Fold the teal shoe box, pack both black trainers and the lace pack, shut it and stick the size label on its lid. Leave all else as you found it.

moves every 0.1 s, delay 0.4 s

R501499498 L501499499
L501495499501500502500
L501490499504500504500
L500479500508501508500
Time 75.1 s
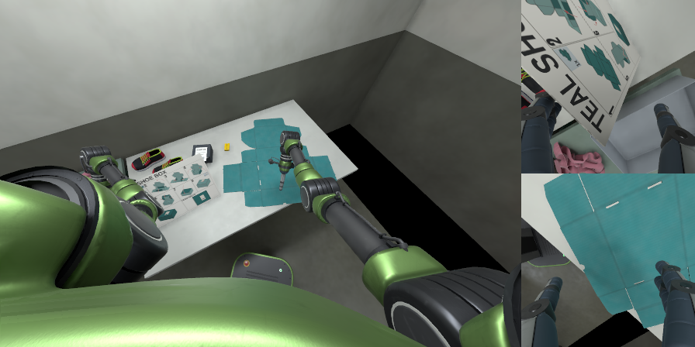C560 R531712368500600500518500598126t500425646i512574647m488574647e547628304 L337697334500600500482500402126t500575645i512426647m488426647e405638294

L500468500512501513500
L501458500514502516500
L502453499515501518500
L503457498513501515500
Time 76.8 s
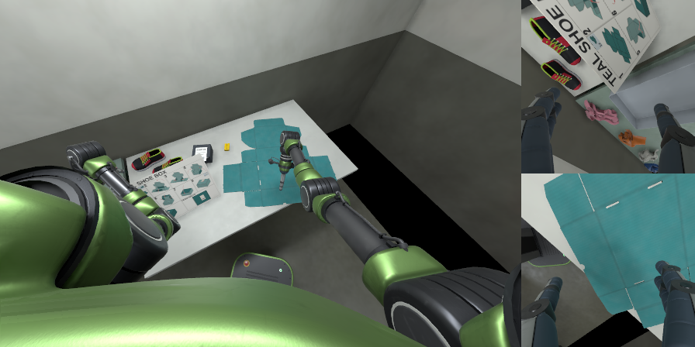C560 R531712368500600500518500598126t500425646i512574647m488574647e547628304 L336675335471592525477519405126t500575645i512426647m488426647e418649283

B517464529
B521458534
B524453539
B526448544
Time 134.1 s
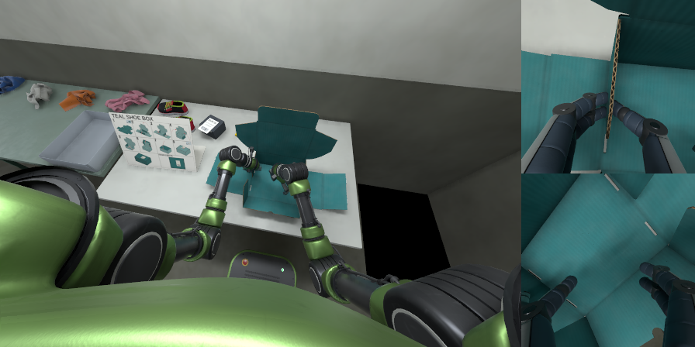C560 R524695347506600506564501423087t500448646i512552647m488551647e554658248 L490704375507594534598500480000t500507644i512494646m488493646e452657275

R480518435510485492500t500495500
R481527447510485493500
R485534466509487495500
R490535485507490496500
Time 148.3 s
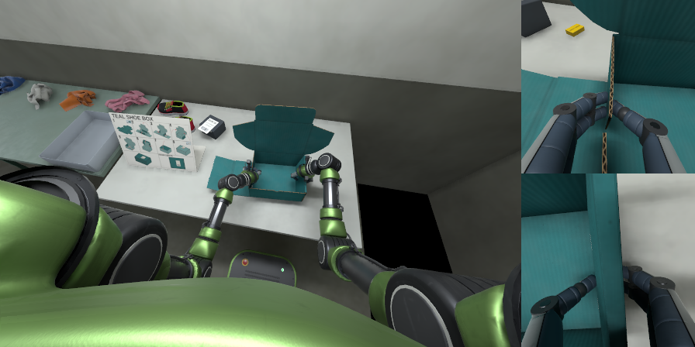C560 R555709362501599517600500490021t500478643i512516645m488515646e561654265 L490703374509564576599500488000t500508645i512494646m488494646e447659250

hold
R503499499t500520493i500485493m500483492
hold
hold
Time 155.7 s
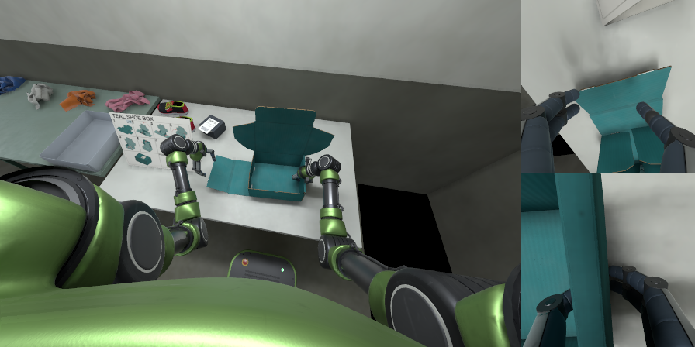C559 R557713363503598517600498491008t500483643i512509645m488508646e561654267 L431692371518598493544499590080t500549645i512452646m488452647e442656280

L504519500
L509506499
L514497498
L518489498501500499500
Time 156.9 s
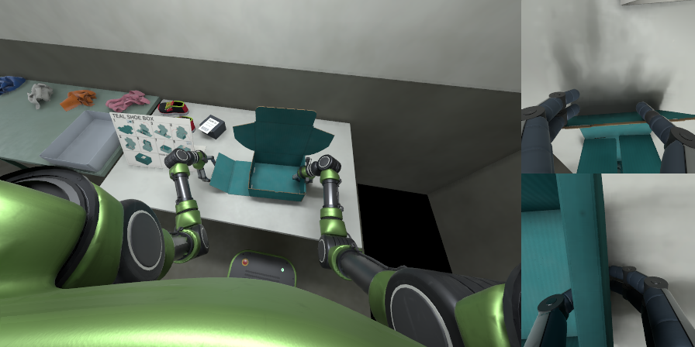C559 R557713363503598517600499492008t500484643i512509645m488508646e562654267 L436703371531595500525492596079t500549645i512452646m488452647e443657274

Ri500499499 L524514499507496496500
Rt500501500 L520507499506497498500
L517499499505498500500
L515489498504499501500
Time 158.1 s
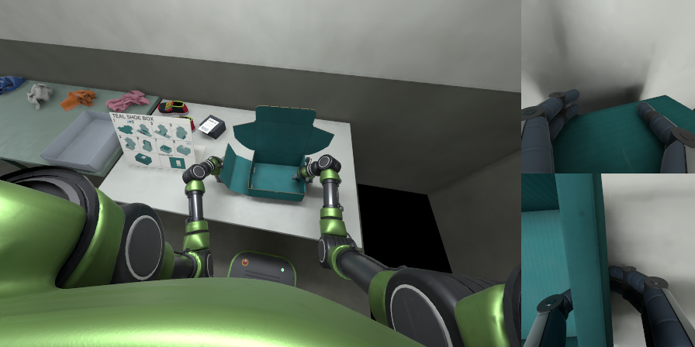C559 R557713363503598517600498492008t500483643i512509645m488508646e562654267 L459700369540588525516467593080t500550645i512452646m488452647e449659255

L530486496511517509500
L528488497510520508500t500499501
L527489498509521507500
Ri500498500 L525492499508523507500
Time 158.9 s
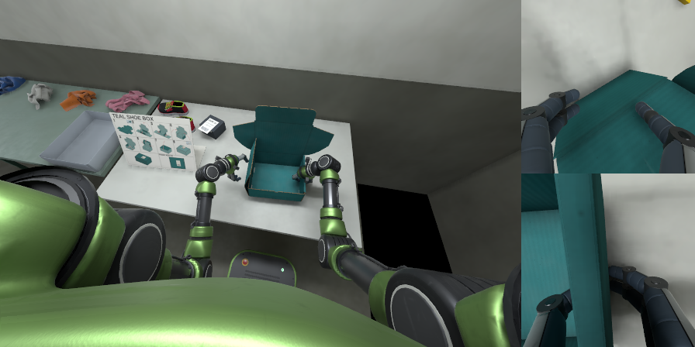C559 R557713363503598517600498491008t500483643i512509645m488507646e561654267 L478689367533588533552453572078t500548646i512452646m488452647e449659250

L518502501506524507500t500503500
L515503502505524507500
L513503503505524507500
L511503504504524507500
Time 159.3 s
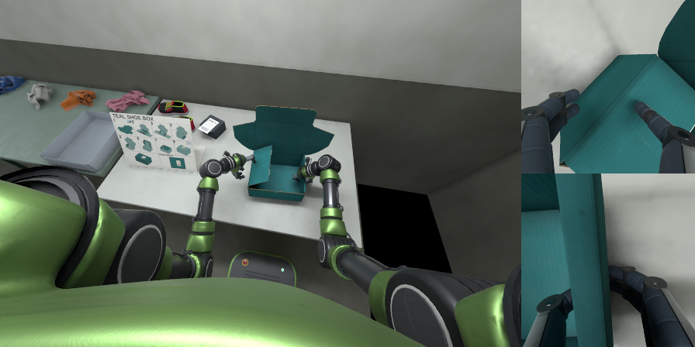C559 R557713363503598517600498491008t500483643i512509645m488507646e562654267 L485688367536588532572452551077t500547646i512452646m488452647e449659254

Rm500498499 L511504504505524507500
Rt500501499i500499499 L512504502505523508500
L512506500504521509500t500500499
L510507499502517513500
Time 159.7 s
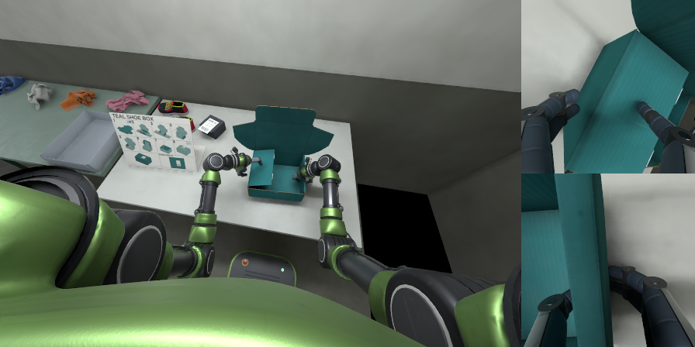C559 R557713363503598517600498491007t500483644i512508645m488507645e561654267 L490688367537588528586456525080t500549646i512452646m488452647e449659261

L507509500501513516500
L503512500499508519500
L500514500498505521500
Rm500497500 L497518501498502520500t500499501
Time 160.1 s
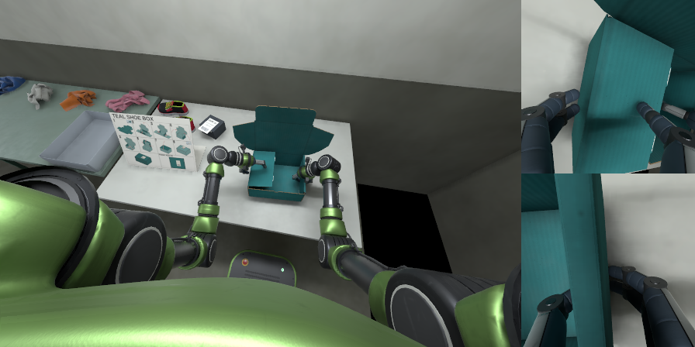C559 R557713363503598517600498491007t500483643i512508645m488508645e561654267 L494690368535591523593464498080t500550645i512452646m488452647e450658269

Rt500501500 L494521501498501517500
Rt500501500 L492525501498500512500
Rt500501500m500498499 L491525502498500508500t500499501
Rt500501500 L493526502t500499500
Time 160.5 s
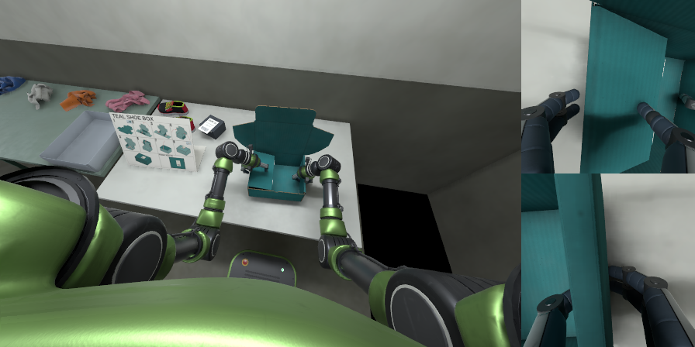C559 R557713363503598517600498491007t500483643i512508645m488508645e561654267 L495694368517597520598485489081t500550645i512452646m488452647e452657275

Rt500501500i500499500 L495524501
Rt500501500 L497520501500500501500t500498500
Rt500500499 L498514501
L499508501
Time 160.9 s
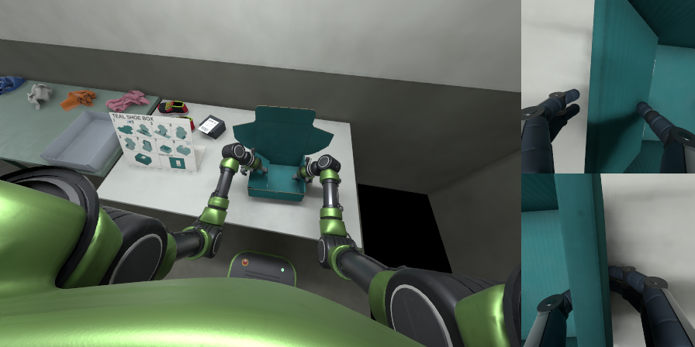C559 R557713363503598517600498491007t500483643i512508645m488507646e561654267 L492702368503598517599499489080t500550646i512452646m488452647e453657277

hold
hold
Rt500501500 L500501500t500498500
Rt500501501
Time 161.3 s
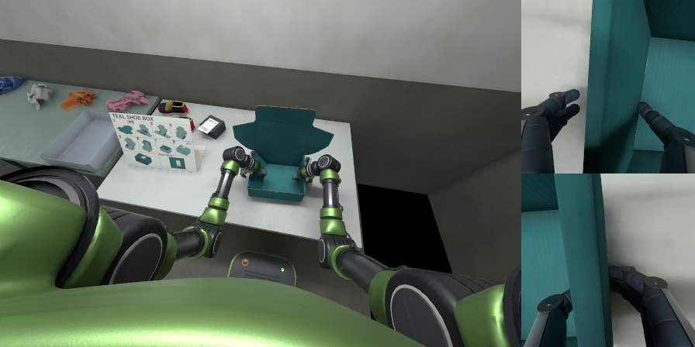C559 R557713363503598517600498491008t500483643i512508645m488507646e561654267 L491708368502599517599500489080t500549645i512452646m488452647e453657277

Lt500499500i500510500m500508500
Lt500498500i500516500m500517500
Lt500479500
Li500514500m500515500
Li500513500m500514500
Rt500501499 Li500511500
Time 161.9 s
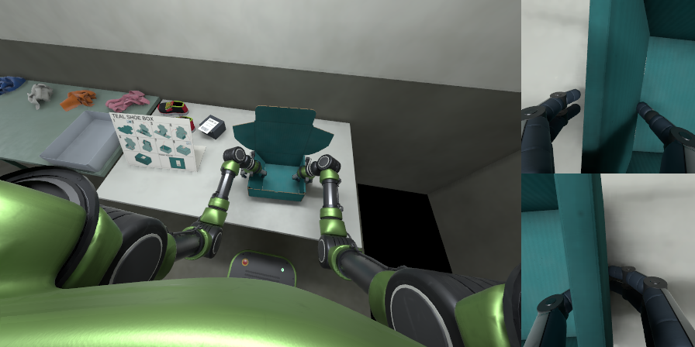C559 R557713363503598517600498491008t500483644i512508645m488507646e561654267 L491708368502598517599500489076t500549645i512456646m488456647e453657277

Ri500500499
Rm500499499
Li500504500m500504499
Li500505500m500506499
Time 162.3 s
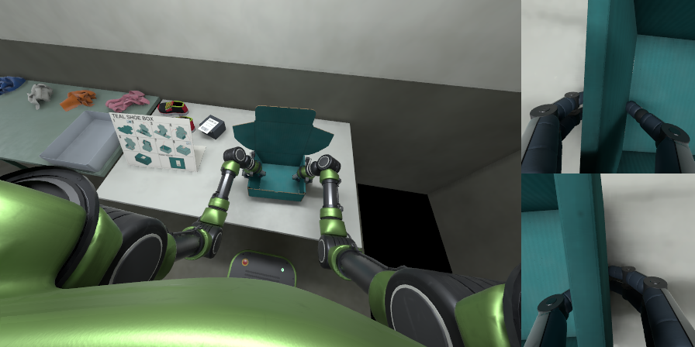C559 R557713363503598517600498491008t500483644i512508645m488507646e561654266 L491709368502599517599500489041t500532646i512474647m488474647e453657277

Li500506499m500507498
Ri500500501m500498499 Li500507499m500507498
Li500507498m500507497
Li500507497m500507497
Lt500494498i500505498m500503499
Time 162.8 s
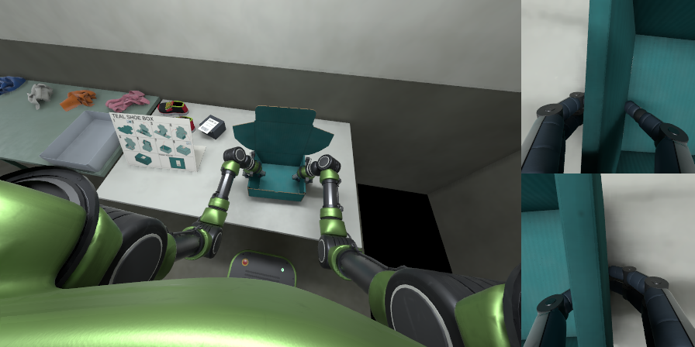C559 R557713363503598517600498491008t500483643i512509644m488508645e561654267 L491709368502598517599500489036t500531646i512478647m488478647e453657277

L500500500t500484495i500512496m500511497
Lt500474491i500519493m500518494
L498499500t500474490i500523491m500522491
L498499500t500479492i500524491m500523491
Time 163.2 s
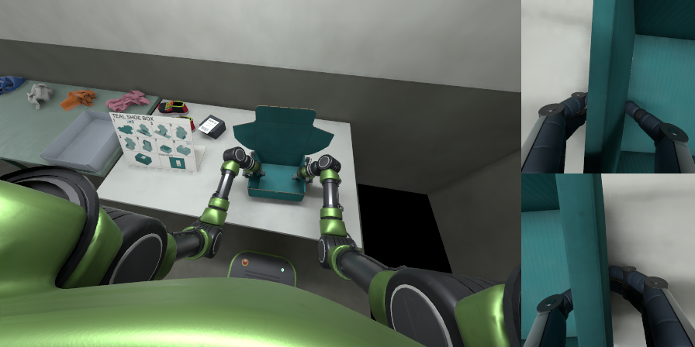C560 R557713363503598517600498492008t500483643i512509645m488508645e561654266 L491709368502598517599500489034t500531646i512480647m488480646e453657277

Rm500498500 L497499500i500525490m500523490
Rt500501500 L497499500i500523490m500522491
L496499500i500522491
L496499500t500480492i500520491m500519492
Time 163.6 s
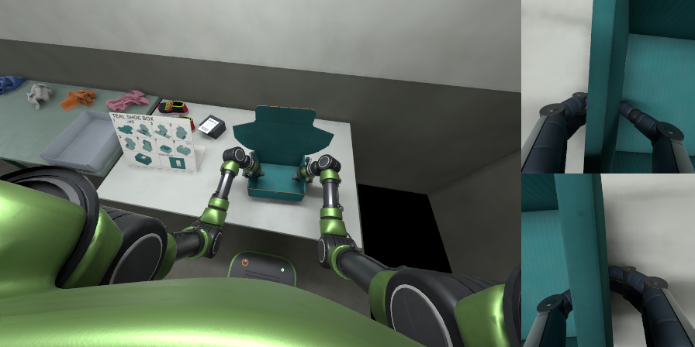C560 R557713363503598517600498491008t500483643i512509646m488508645e561654266 L491709368502598517599500489023t500521643i512482646m488482646e453657276

L496499500
L496499500
L496499500
L496499501i500516493m500515493
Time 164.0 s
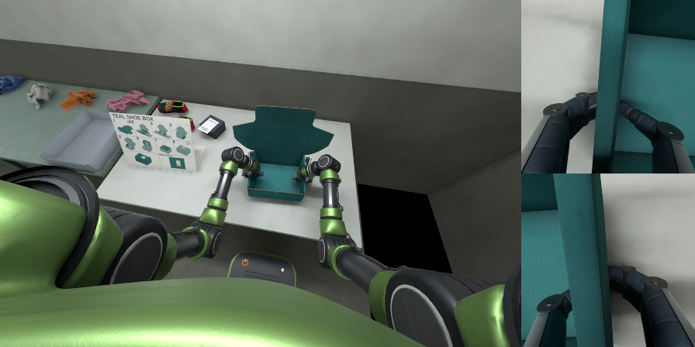C560 R557713363503598517600498491008t500483643i512509645m488507646e561654266 L489709368502598517599500489018t500521643i512486646m488486645e453657276

hold
Rm500499499
R499511497500500498500
hold
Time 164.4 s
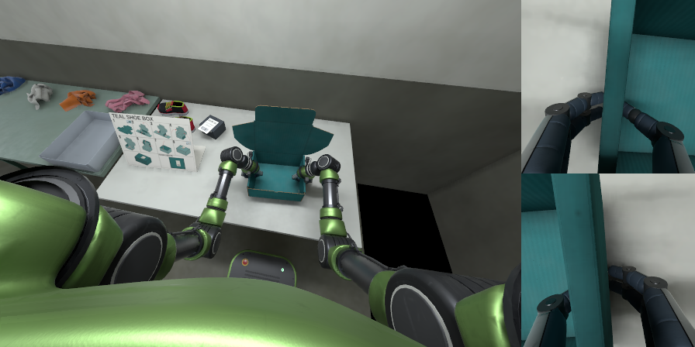C560 R556713363503598517600498491008t500483644i512509645m488507646e561654266 L488709368502598517599500489016t500521643i512488645m488488645e452657276

L498499500
hold
hold
L498499500500500500500
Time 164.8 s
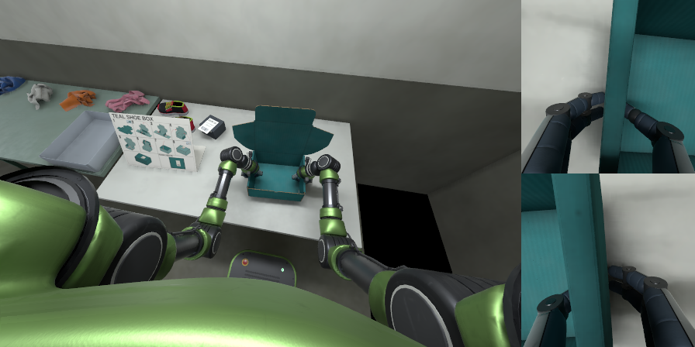C560 R556713363503599517600498491008t500483644i512509645m488507645e561654266 L488709368502599517599500489015t500521643i512489645m488489645e452657276

Rt500502499 L498499500500500498500
L497499500500500496500
Rm500499500 L497499500500500495500
Rm500500501 L497500501499500494500t500479492i500517492m500516493
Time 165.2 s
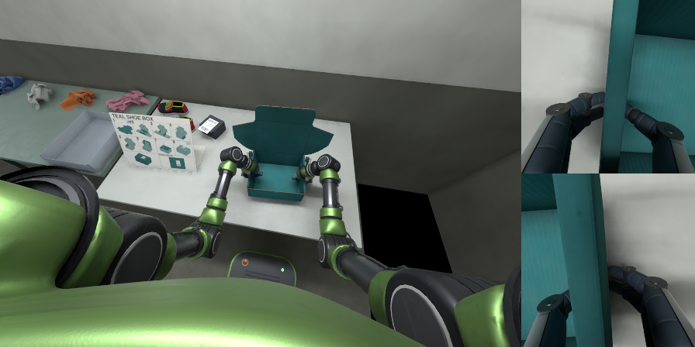C560 R556713363504599517600498492008t500483644i512509645m488507645e561654266 L488709368502598517599500489015t500521643i512489645m488489645e452657276

Rm500500501 L498500501499500493500
Rm500500499 L498499500499500493500
Rm500500499 L499499500500500494500t500480493i500516493m500516493
L500499500500500497500i500516493m500516493
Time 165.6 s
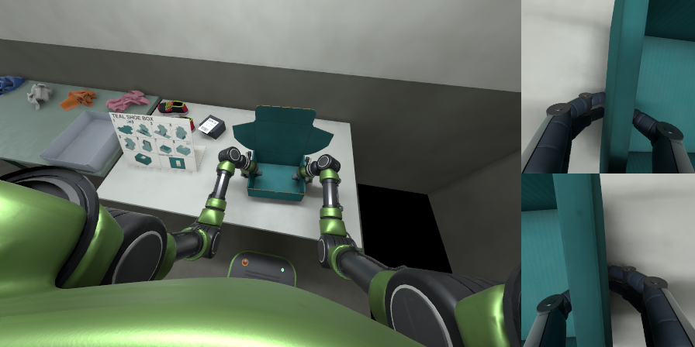C560 R556713363503599517600498492008t500483643i512509645m488507645e561654266 L488709368507598517599495489013t500520643i512490645m488490644e452657276

L501499500500500500500
L501498500500500503500t500483493i500517492m500517492
L502498500501500506500
L502498500501500508500
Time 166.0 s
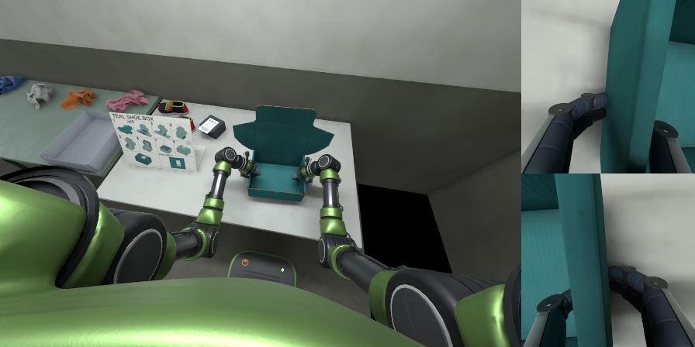C560 R557713363503599517600498492008t500483643i512509645m488508645e561654266 L488709368514598516599488489004t500514642i512493644m488492644e451657276

L502498500501500508500
L502498500501500506500
L501499500500500505500
L501499500i500519491m500518491
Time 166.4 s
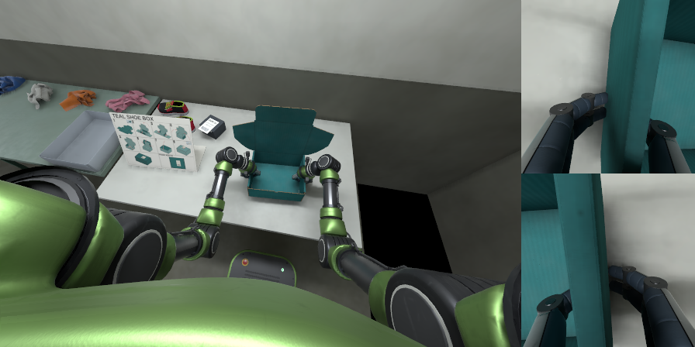C560 R557713363503599517600498492008t500483643i512509645m488508645e561654267 L488709368510598517599492489004t500514643i512493644m488493644e452657276

hold
Rt500502500
hold
hold
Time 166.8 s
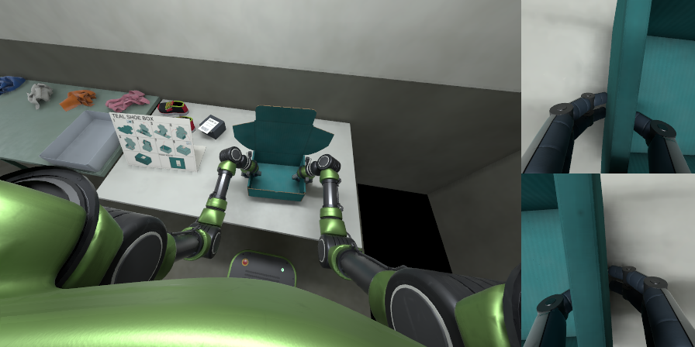C560 R557713363503599517600498492008t500483643i512509645m488508645e561654267 L488709368502598517599499489004t500513643i512493645m488493644e453657276

L501500500t500489496i500514494m500513494
L501502500t500492497i500511495m500510495
L501505500t500495498i500509496m500508496
L502507500500500501500t500497500i500508497m500508497
Rt500501499 L502510499t500498500i500506497m500507497
L502513499t500499500i500505498m500506498
L503516499500501501500m500505498
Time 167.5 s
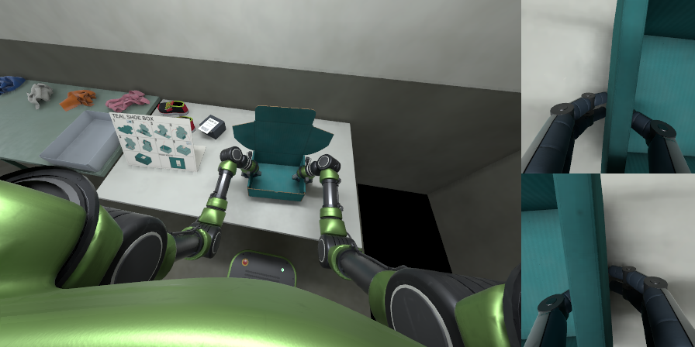C560 R557713363503599517600498492008t500483644i512509645m488508645e562654267 L488709368502599517599500489004t500514643i512492645m488492645e453657276

Rm500499501 L503516499t500499500
L503515499500500501500m500504499
L503516498t500497499i500504499m500502500
Rt500501500 L503517498500500502500
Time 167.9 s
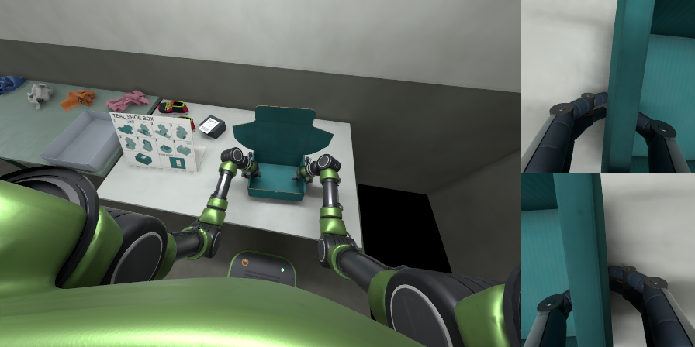C559 R557713363503599517600498492008t500483643i512509645m488508645e562654267 L488711369501598517599501489006t500515644i512493645m488493644e453657277

Rm500500499 L503518498
Lt500499499i500504499
hold
L502518498
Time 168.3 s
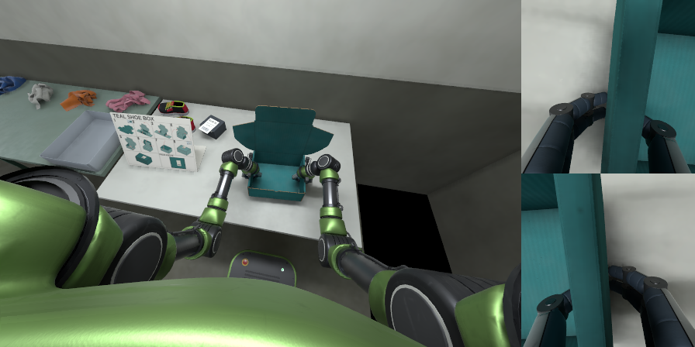C559 R557713364503599517600498492008t500483643i512509645m488508646e562654268 L488713370501598518599501489006t500515644i512492645m488492645e453657278

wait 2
Rt500491500i500512500m500512500 L502517498i500502500m500502500
R500509498t500478502i500522501m500523501 Lt500500501i500501500m500501500
Rt500468501i500525501m500528501 Lt500502500i500499500m500499500
R499508498t500481501i500520501 L502516498t500503500i500497500m500497500
R499507499t500495500 Lt500504500i500496500m500496500
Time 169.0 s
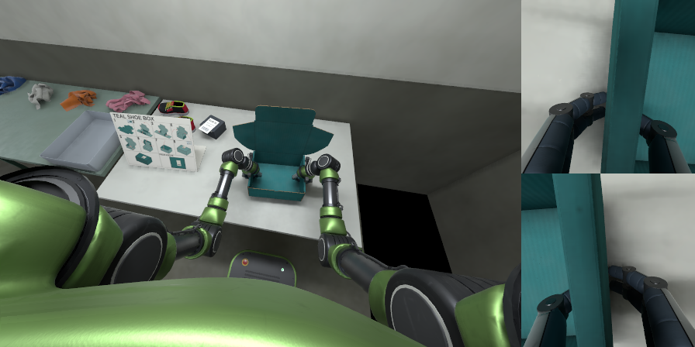C559 R557713364503599516600498492008t500483643i512509645m488508646e562654269 L488713370501598518599501488007t500515643i512491646m488491645e453656278

R499506499t500505500 Lt500509501i500488500m500488500
R499504498 L501515498t500518501i500480500m500480500
R499501498 L501514498t500521501i500477500m500477500
R498495497501501500500 L501512498t500515501
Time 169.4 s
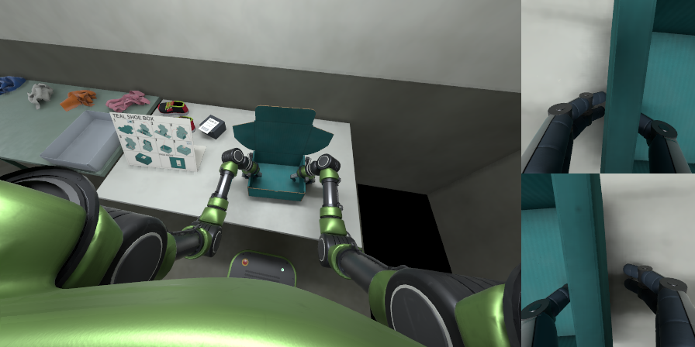C559 R557713363504599516600498491059t500456645i512532647m488533647e562654268 L489713370501598517599501488010t500516644i512489646m488489646e453656278

R498488496501502501500 L501510498t500507501m500490500
R498479496501502502500 L501507498i500496500
R498470497501502502500 L501504498
R499461498 L502498498500499502500
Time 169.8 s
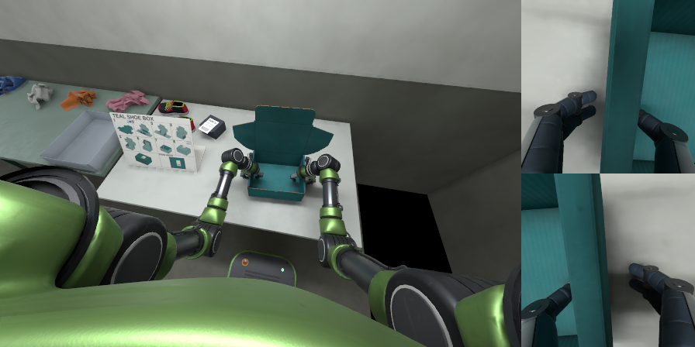C559 R557712363504599516600497491059t500461645i512537647m488537646e561654267 L488713369502598517599500488043t500532645i512472647m488472646e453656278

R499455498 L502491498500499501500
R501451498501500500500 L502480498500499500500
R502449496502500500500 L501470498501500499500
R504450494503500500500 L500460498
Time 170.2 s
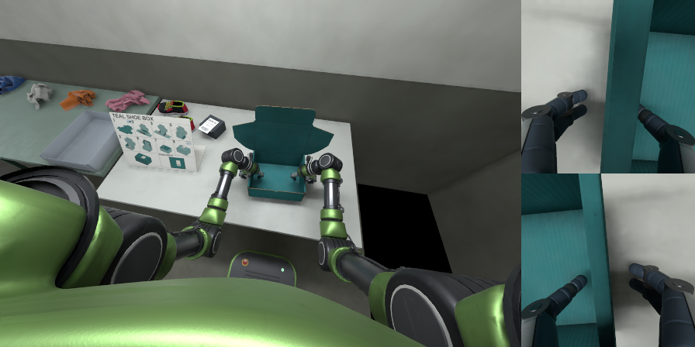C560 R556706361502599517599499489059t500461645i512537647m488537646e561655264 L488712369501598517599501488059t500539646i512463646m488463646e453657276

R505453491504500500500 L500455498
R506462492504500500500 L499450499
R505473493504500500500 L498448498501500500500
R503485496 L495448496503500500500
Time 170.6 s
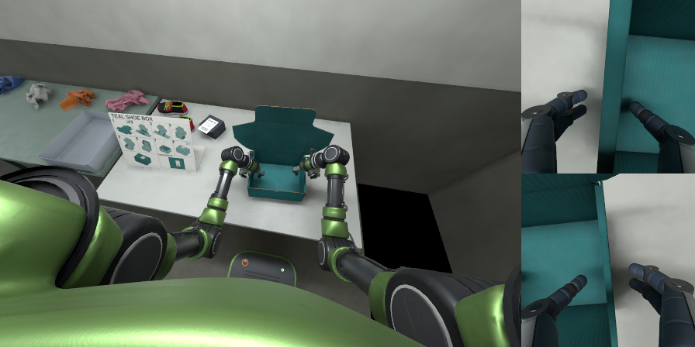C560 R556690360502598518599500489059t500461645i512537647m488537646e561654264 L489707367501599517599501489059t500539646i512463646m488462646e453657275

L493452493504500499500
L492461493504500499500
L493472494504500499500
L496484496
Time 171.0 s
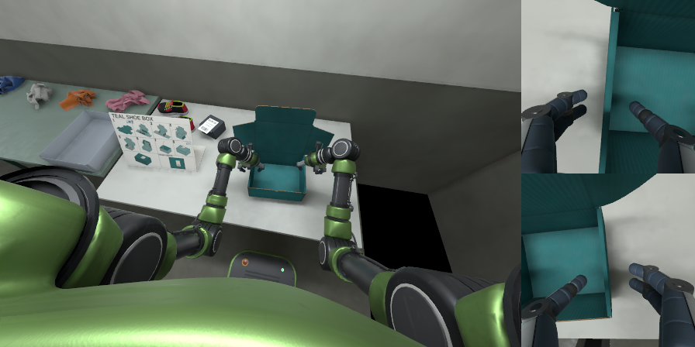C560 R558676358502597523599501489059t500461645i512537647m488537646e562654264 L489690368502598518599500489059t500539646i512463646m488462646e453656277

hold
R500500499
hold
hold
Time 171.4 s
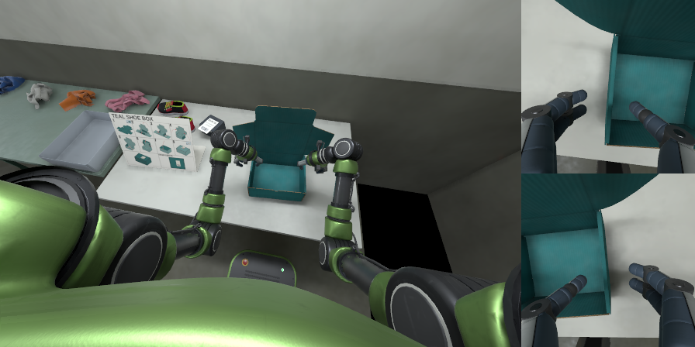C560 R558674357502597524599501489059t500461645i512537647m488537646e562655264 L486676366503597523599500489059t500539646i512463646m488462646e453656277

R500498499 L499498499
R500493499e500494500 L499493499e500493501
R500486499e500486500 L500486499e500486501
R500478499e500478500 L500478499e500478501
R500472499e500474502 L500471499e501474503
